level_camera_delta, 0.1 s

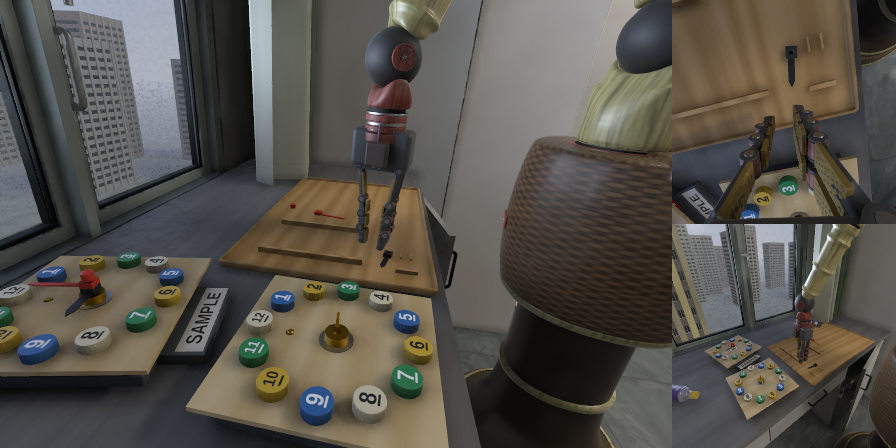R 80 244 540, -1 100 -1, 93 0 -37, 23. Base. Camera 334, 2 39 92, 100 -5 0

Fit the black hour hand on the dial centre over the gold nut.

R529511547501500499500 B500500500
